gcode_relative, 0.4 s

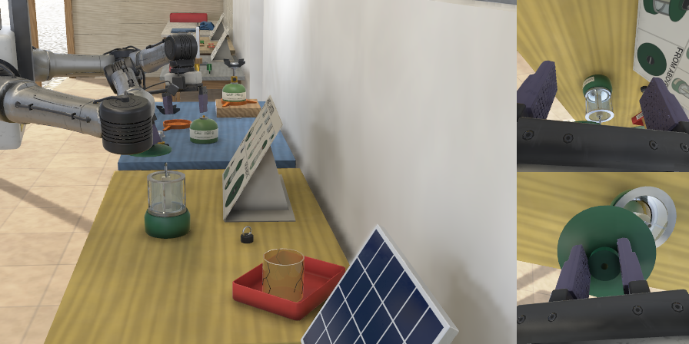R 398 -149 232, 36 7 -93, 19 -98 0, 33. L 525 70 258, 4 -15 -99, 86 -49 11, 94. Base. Camera 231 -1813 643, 25 92 -29, 97 -26 1

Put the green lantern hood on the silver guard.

T1 G91 G1 X31.6 Y-45.7 Z-3.0 A0.4 B0.2 C-5.0 S21.9
